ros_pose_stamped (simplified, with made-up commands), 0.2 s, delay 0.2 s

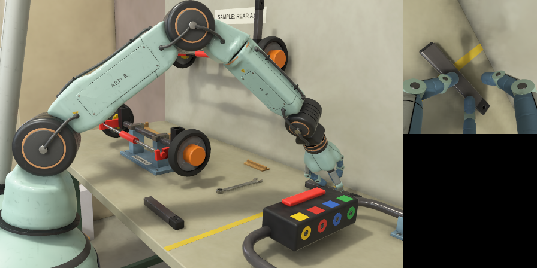R 650 -218 43, 62 1 -78, 41 -86 31, 39, tips 0 -27 146, 24 14 146, -24 14 147. Base. Camera -219 -780 422, 57 78 -25, 81 -59 2
pose: {position: {x: 0.6496, y: -0.2176, z: 0.0427}, orientation: {x: 0.910, y: 0.252, z: 0.318, w: 0.083}}
gripper: {position: 0.0388}
thumb: {thumb_x: 0.0000, thumb_y: -0.0270, thumb_z: 0.1460}
index: {index_x: 0.0239, index_y: 0.0139, index_z: 0.1464}
middle: {middle_x: -0.0240, middle_y: 0.0136, middle_z: 0.1466}
base: {forward: 0.0000, left: 0.0000, turn_left: 0.000}

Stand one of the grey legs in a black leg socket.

pose: {position: {x: 0.6177, y: -0.2183, z: 0.0526}, orientation: {x: 0.911, y: 0.254, z: 0.315, w: 0.082}}
gripper: {position: 0.0431}
thumb: {thumb_x: 0.0000, thumb_y: -0.0312, thumb_z: 0.1473}
index: {index_x: 0.0241, index_y: 0.0141, index_z: 0.1465}
middle: {middle_x: -0.0252, middle_y: 0.0137, middle_z: 0.1466}
base: {forward: 0.0000, left: 0.0001, turn_left: 0.000}
